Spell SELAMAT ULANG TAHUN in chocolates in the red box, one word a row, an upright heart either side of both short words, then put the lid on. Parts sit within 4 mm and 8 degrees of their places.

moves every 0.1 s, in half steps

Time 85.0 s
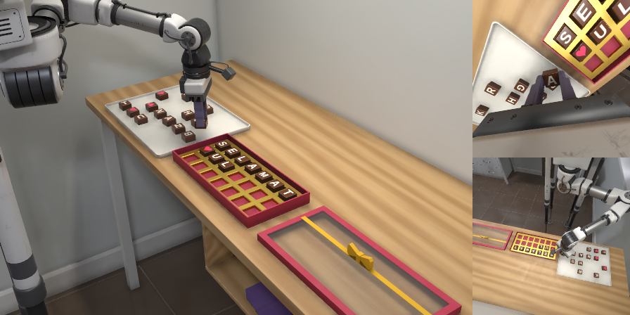C530 R468662575500600500491500400029e383586599

R556500378499450499500e603494502
R556502378499450499500e609496496
R556504381499450499500e616502488
R554508384497450500500e617504481
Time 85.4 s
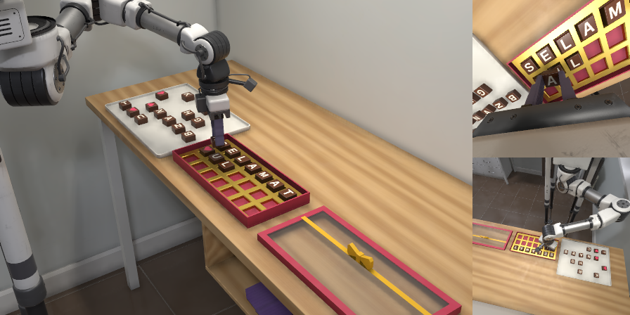C530 R480662550500600501526501403029e406586598

R550510391497454500500e612506474
R541512410500462500500
R531512436500472500500
R517508467499484499500
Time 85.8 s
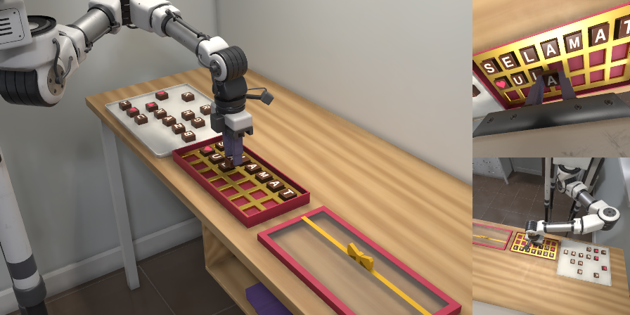C530 R488664532500600501551501414029e426587593

hold
hold
hold
hold
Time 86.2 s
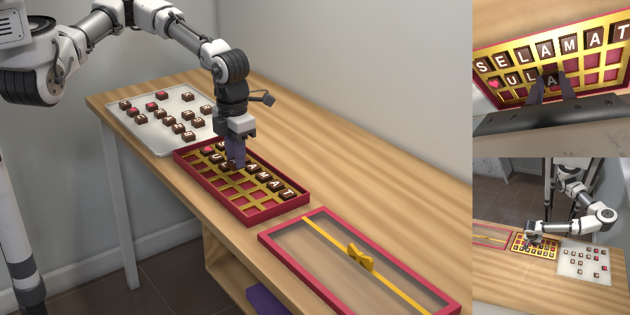C530 R489665531500600500553500415029e426588593

R500512500
R501522501
R501528501
R501524501
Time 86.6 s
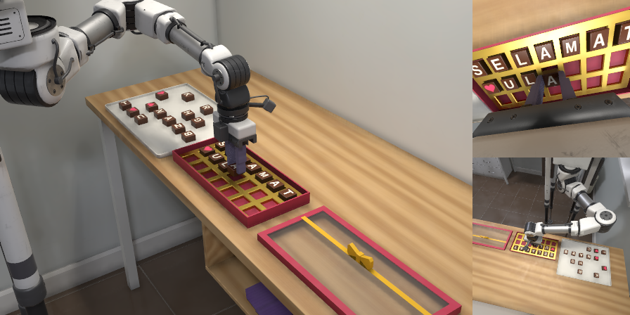C530 R489669531500600500553500415029e427590593

R500520500
R500516500
R500512500
R500508500500500500506
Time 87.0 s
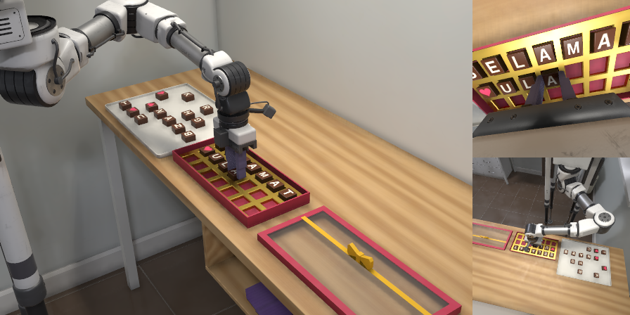C530 R489672531500600500553500415029e428592593

R500504500
hold
hold
hold
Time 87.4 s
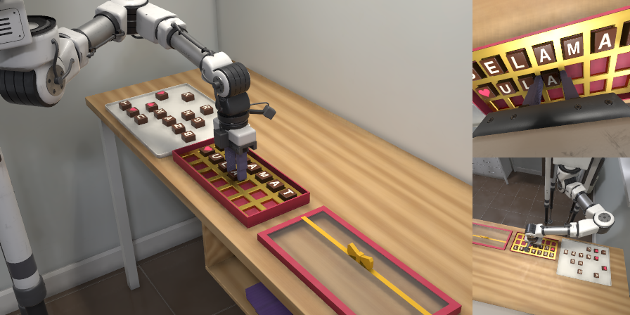C530 R489672531500600500553500415035e428592593

hold
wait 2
R500480500e499482499
R499460504e493470499
R488452519500502500500
